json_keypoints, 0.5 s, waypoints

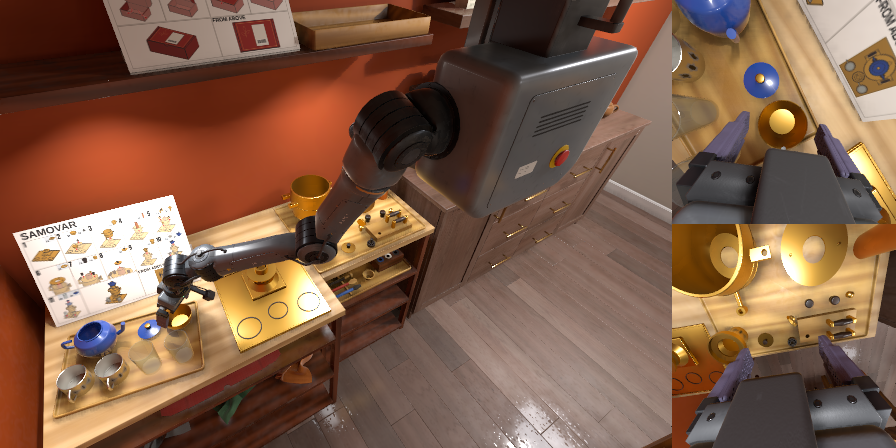R 464 0 1012, 0 0 -100, 0 -100 0, 94. L 371 693 858, 26 26 -93, 71 -71 0, 94. Base. Camera -360 598 1732, 63 -39 -67, -51 -86 3
{"right": {"points": [463.5, 0.1, 1131.9, 463.5, 57.1, 1011.9, 463.5, -56.9, 1011.9]}, "left": {"points": [339.7, 661.6, 969.1, 411.3, 652.7, 857.6, 330.8, 733.4, 857.7]}, "base": [0.0, 0.0, 0.000]}

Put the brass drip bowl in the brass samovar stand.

{"right": {"points": [464.0, 1.2, 1131.9, 464.0, 58.2, 1011.9, 464.0, -55.8, 1011.9]}, "left": {"points": [338.7, 659.0, 925.6, 411.2, 650.8, 814.5, 330.6, 731.4, 814.5]}}
